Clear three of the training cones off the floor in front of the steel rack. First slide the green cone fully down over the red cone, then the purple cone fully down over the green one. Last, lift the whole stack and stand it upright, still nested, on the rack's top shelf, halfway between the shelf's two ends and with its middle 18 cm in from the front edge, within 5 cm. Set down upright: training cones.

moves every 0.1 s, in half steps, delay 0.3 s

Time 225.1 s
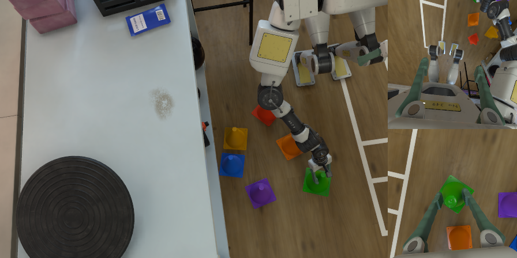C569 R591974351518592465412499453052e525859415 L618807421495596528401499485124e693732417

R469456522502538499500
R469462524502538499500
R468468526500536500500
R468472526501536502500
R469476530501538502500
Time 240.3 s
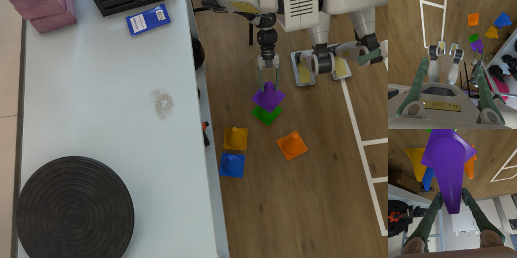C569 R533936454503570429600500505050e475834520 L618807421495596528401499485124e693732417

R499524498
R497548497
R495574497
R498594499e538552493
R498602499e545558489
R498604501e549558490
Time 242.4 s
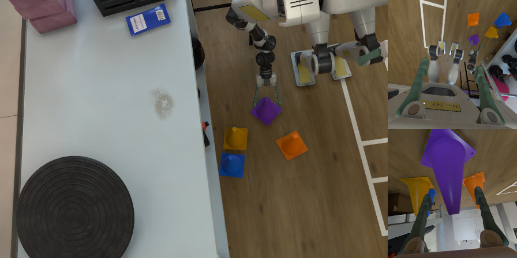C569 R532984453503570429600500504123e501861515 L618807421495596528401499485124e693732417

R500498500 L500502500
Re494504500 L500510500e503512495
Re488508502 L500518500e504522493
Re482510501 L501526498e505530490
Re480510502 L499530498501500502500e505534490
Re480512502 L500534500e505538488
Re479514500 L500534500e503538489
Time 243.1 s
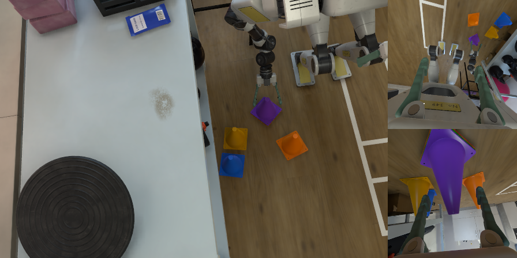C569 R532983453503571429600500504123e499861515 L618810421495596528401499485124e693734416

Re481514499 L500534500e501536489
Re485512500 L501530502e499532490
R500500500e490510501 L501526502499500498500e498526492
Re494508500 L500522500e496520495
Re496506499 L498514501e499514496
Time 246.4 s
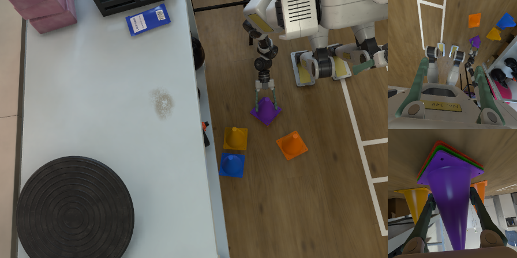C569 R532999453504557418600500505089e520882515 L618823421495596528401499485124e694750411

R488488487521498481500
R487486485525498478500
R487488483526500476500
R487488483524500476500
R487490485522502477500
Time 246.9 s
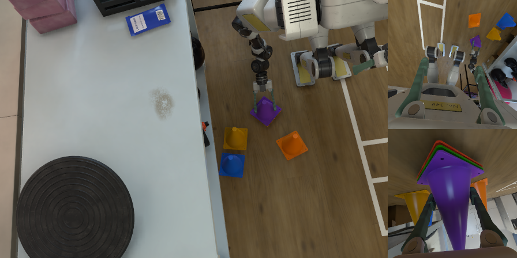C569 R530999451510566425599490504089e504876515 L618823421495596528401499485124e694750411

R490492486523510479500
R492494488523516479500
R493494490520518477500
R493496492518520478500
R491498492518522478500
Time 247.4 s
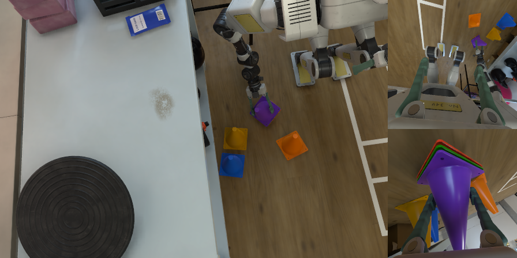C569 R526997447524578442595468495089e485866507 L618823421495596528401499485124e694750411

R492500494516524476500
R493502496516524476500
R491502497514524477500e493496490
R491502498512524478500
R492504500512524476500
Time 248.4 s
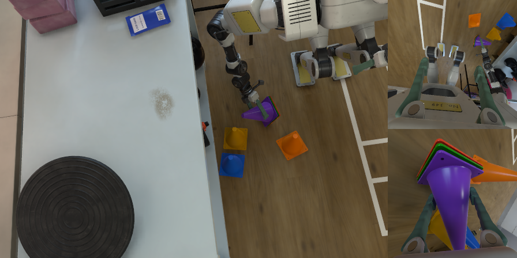C569 R522998445538580453559440446088e480863503 L618823421495596528401499485124e694750411

R503510510505524474500
R505512509503526474500
R508512512503524474500
R508512512500524473500
R511514509498524473500
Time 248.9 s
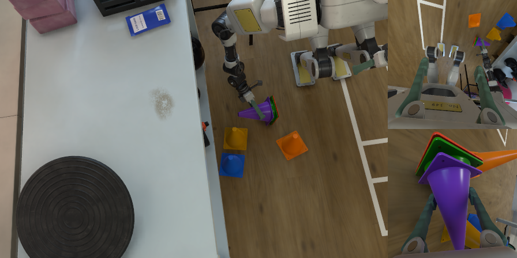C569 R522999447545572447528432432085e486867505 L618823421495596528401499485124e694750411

R513514509498522473500
R515514508498518473500
R515510508497516476500
R514508504496512480500
R511504503497508484500
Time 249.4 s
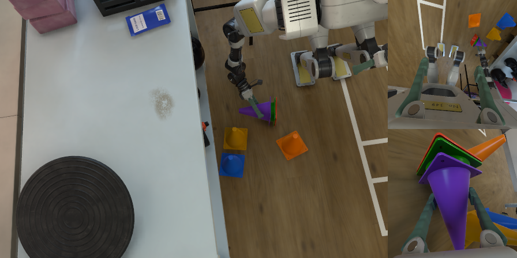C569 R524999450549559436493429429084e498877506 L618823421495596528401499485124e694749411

R511500501498506488500
hold
R502500499499500498500
hold
R500500500
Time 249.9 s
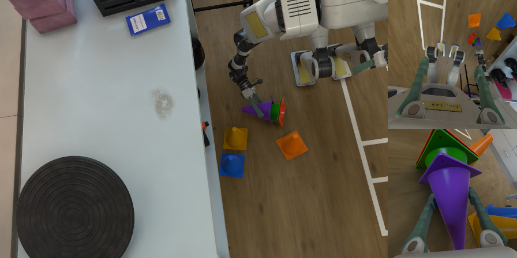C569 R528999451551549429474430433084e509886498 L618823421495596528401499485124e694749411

hold
R500500500500500500510
R508500500501500504504
R514498498500500508500
R514498498502500512500
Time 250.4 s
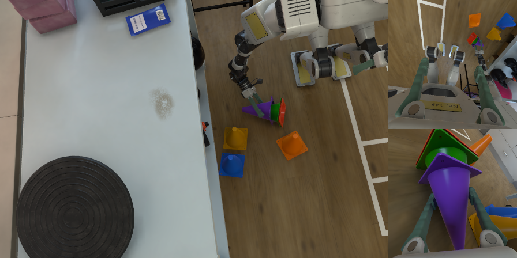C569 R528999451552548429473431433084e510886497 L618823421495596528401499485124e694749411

R514498498502500514500
R516496497502500514500
R516496497502502514500
R516496497502500514500
R516494497502500514500
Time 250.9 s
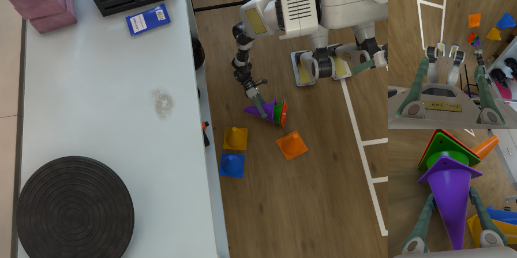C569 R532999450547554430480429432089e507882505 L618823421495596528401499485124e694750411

R516494497502500514500
R520494498502500514500
R524494497502500514500e502490520
R528494496502500512500
R527496494
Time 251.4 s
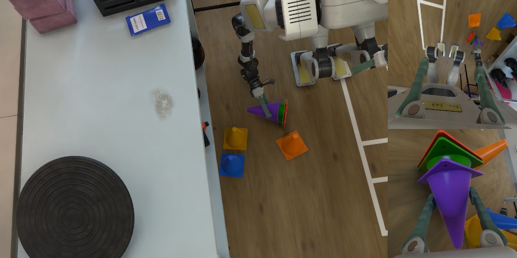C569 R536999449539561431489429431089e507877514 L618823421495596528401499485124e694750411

R525498494
R514500498
hold
hold
hold
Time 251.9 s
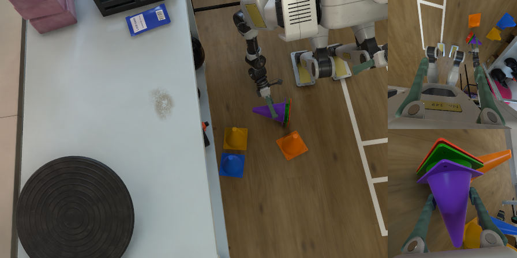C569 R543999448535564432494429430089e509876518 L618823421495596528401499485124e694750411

R500504500499500496493
R498508501498500492500
R498510501496502487500
R501510502497500482500
R502508501496500480500
R502504499498500478500
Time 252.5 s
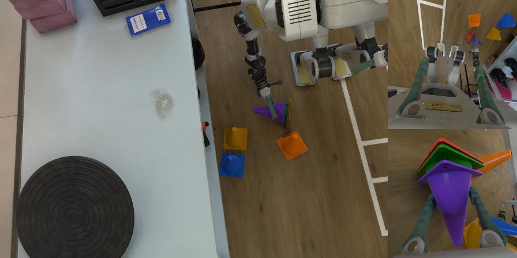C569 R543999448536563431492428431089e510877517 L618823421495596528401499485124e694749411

R500498500498500478500
R496494499498500478500
R498484501499500475500
R502474499499498475500
R506464500498498478500
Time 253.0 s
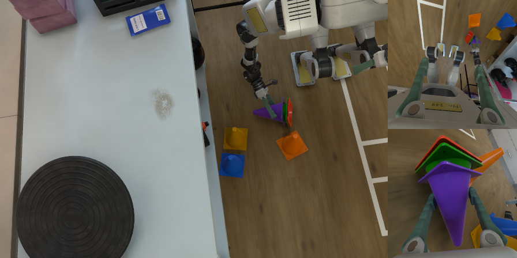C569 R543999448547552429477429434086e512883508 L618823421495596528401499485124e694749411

R510454499498500478500
R513444500497500476500
R514438498495500476500
R514438498496500480500
R512436498497500484500
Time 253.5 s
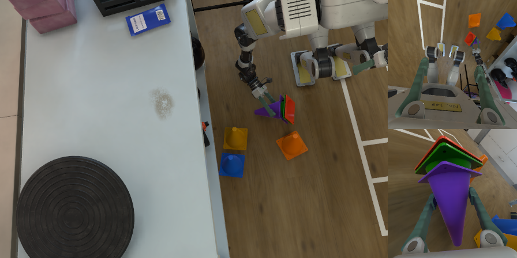C569 R544997448557539428462435434086e509883505 L618823421495596528401499485124e694749411

R510442499
R508448500499500496500
R506456500
R502466499e483476520
R500482500e488488508
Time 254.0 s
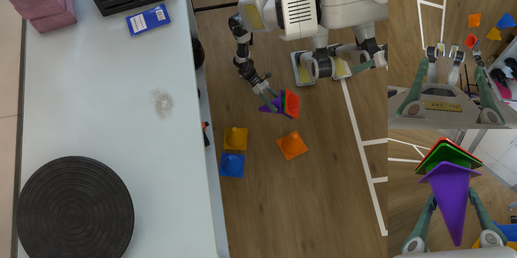C569 R548980448563528427452440435086e503875514 L618823421495596528401499485124e694750411

hold
hold
hold
R500494500500500506500
R499488498502500512500
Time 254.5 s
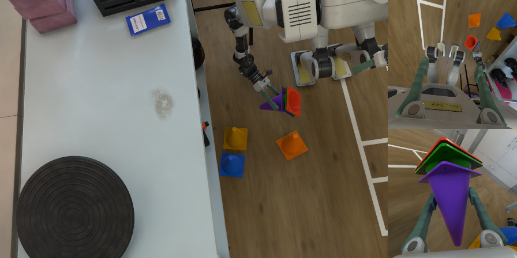C569 R549973448563527427452440436086e499870519 L618824421495596528401499485124e694750411

R497484497501500516500
R496480493499502519500
R494474487501504516500
R491468478501506510500
R486460460499514504500
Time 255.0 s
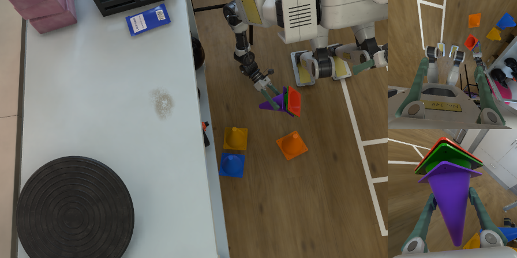C569 R549971448561533428457437435086e498866523 L618823421495596528401499485124e694750411

R480452441498522501500
R474452426498526501500e519492523
R470454413498528501500
R469460409499528498500
R468466407500528500500
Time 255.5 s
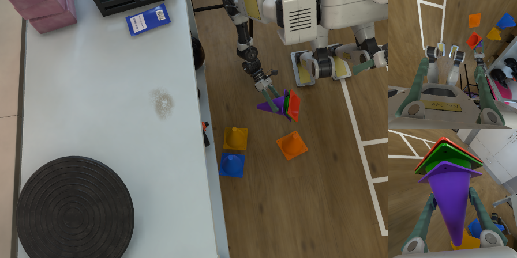C569 R546962440551539423458434438086e498858531 L618823421495596528401499485124e694750411

R468470405498526501500
R468472405498524501500
R469474409500520500500e515534475
R470478413500518500500e509534468
R475482424500514500500
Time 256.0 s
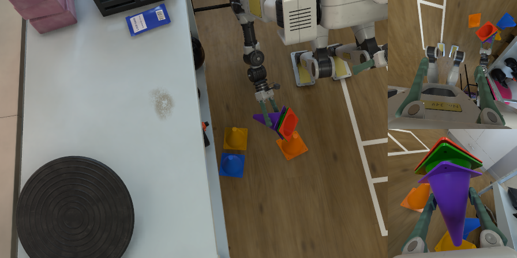C569 R537951413528538412442433453086e506863533 L618823421495596528401499485124e694750411

R479486437500510500500
R484488453500508500500
R488492466500506500500
R494496481
R498498494
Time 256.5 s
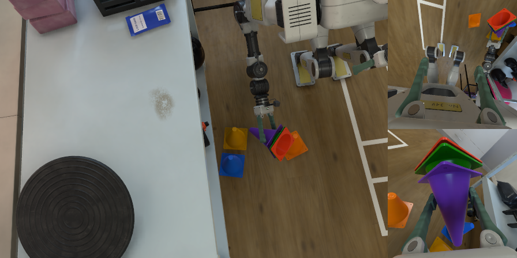C569 R530945393515539409436434461086e509872525 L618823421495596528401499485124e694750411

hold
hold
hold
R500496500 L500498500
R500490500e509496503 L500490500e501490504
R500482500e514490506 L501482502e502482506
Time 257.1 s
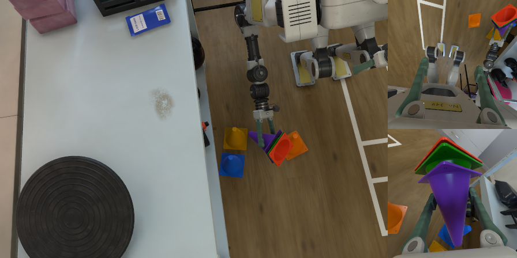C569 R527944386512539409435434464086e509874522 L618823421495596528401499485124e694750411

R500474500e514484506 L501476502e502476506
R500468500e512480507 L499470502e500470508
R500460500e511474509 L499462502e502462512
R500452500e511470509 L501454502e500456515
R500446500e509466510 L500446500498500501500e497448520
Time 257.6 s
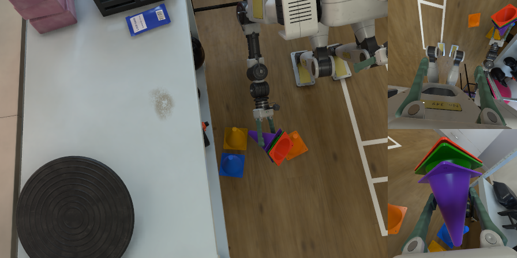C569 R527939386512539409435434464086e512872523 L618819421495596528401499485124e694746412

R500450500498500501500e509466508 L500450500e496448520
R500458500e507468504 L500456500e494452516
R502458499e507468504 L500456500e494452516
R501460498e507468502 L500460500e494456514
R500460500e507468502 L500462500e495456512
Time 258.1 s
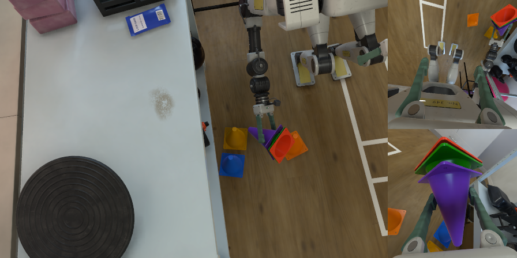C569 R527926386512538408435433464086e514863526 L618806421495596527401499485124e693733417

R500462500e507466502 L500462500e495458512
R500460500e507464502 L500460500e495456512
R499456498e507464502 L500458500e494452514
R500458500e505464503 L500458500e494454514
R500462500e505464503 L500462500e495458512
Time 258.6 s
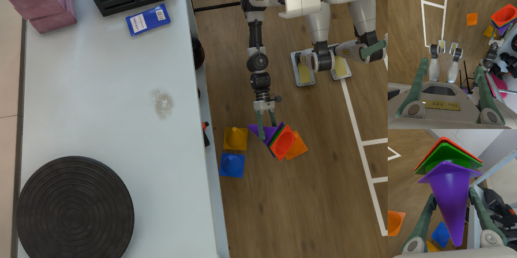C569 R527915386512538408435433464086e516854527 L617794421495596527401499485124e692721420

R500460500e507464502 L500460500e495456512
R500458500e507464502 L500460500e493454512
R500460500e507464502 L500460500e495456512
R500458500e505464503 L500458500e495456512
R500460500e505464503 L500460500e493456512
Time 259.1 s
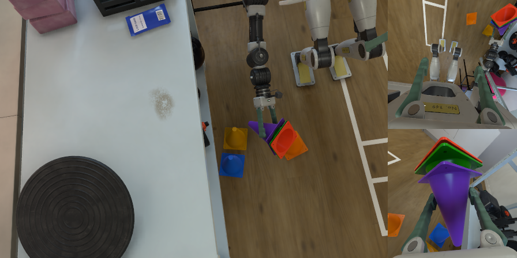C569 R527904386512538408435433464086e518844527 L617784421495596527401499485124e691708424

R500462500e507464502 L500464500e495456512
R500460500e507464502 L500460500e494450516
R500460500e504464501 L500460500e495448518
R500464500e504464501 L500464500e494450516
R500462500e506464500 L500462500e495448518
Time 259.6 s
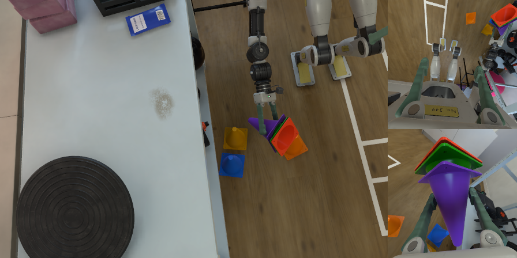C569 R527893386512538408435433464086e520834528 L617773421495596527401499485124e690696428

R500460500e507464502 L500460500e496444520
R501460502e507464502 L502460499e494444521
R501458502e507464502 L500458500e494444521
R500458500e507464502 L499458498e494446521
R499458498e507466502 L501460498e495448518
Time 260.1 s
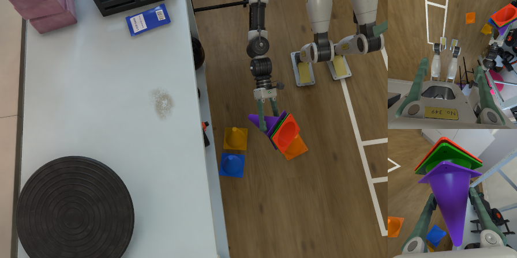C569 R527881386512538408435433464086e521824528 L617761421495596527401499485124e688681433

R500460500e507466502 L500462500e494452516
R500462500e507466502 L500462500e494454514
R500462500e509466502 L502460499e494454514
R500462500e511466501 L502460499500500500500e494454514
R501466502e511466501 L500466500e495456512
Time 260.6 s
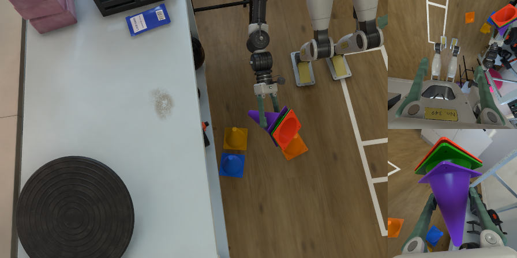C569 R527871386512538408435433464086e523814529 L617751421495596527401499485124e687666438

R499472502e510468499 L500472500e497462505
R498480501e510476499 L500480500e497472505
R500486500e510488499 L499488498e497482505
Re509496502
hold
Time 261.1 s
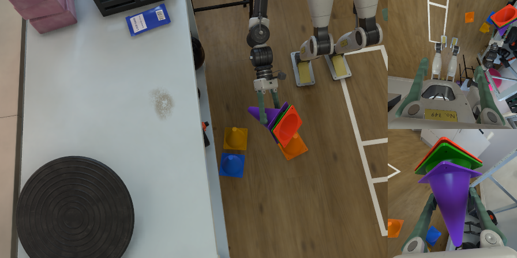C569 R527861386512538408435433464086e526805529 L617740421495596527401499485124e685654441

R500498500
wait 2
R497484488502502499500
R493466477502504499500
R489450464500506500500
R486438454500508500500
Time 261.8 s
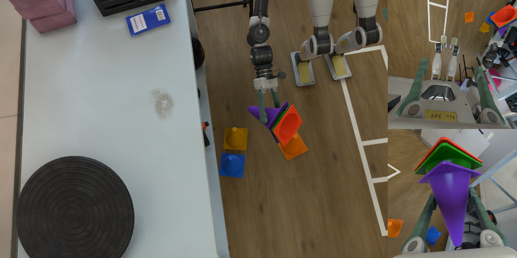C569 R527860386512538408435433464086e528804529 L617739421495596527401499485124e685652442

R482426447500510500500
R478416442498514501500
R477414442498518499500
R475414445499520498500
R473414445500520500500
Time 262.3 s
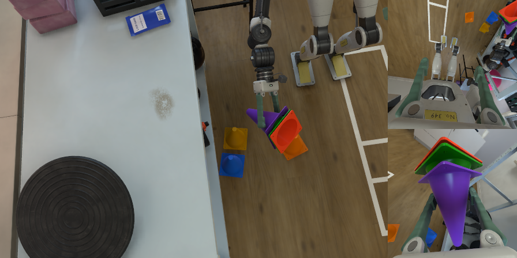C569 R524846376506539408433434467086e528806523 L617739421495596527401499485124e685652442

R474412447500522500500
R471412450498526501500e540516425
R469412453498528501500e548512417
R469418459500526500500e543506414
R468424464501526502500e538500409
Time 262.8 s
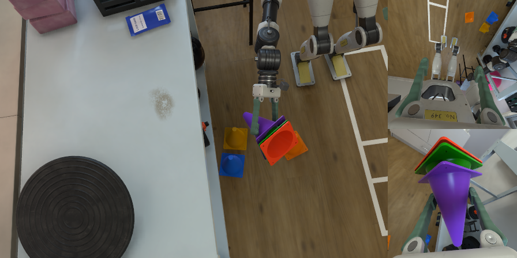C569 R517822360489539409427434480086e535811507 L617739421495596527401499485124e685652442

R467430468499528502500e560494401
R466430470500528500500e573484388
R467428472500530500500
R462424476501532502500
R456422480501534502500
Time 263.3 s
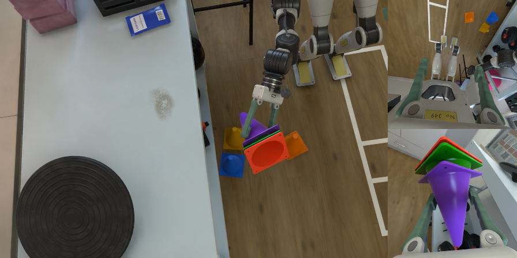C569 R509802350469539413425434497086e547812483 L617739421495596527401499485124e685652442

R451418483502534499500
R446414487502534499500
R446418495502530501500
R446426501502524501500e516434414
R442428509500514500500e498444430
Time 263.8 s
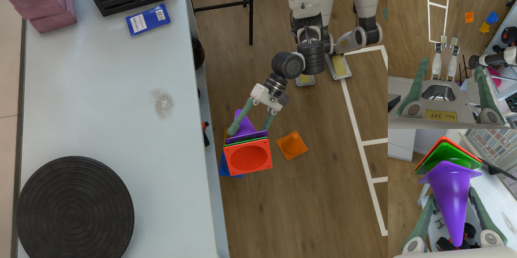C569 R497778343444538426428434521086e561800449 L617739421495596527401499485124e685652442

R440428516500506500500e492448438
R432428524e510438441
R429432534e528424440
R430440544e531416443
R428448553e523412445
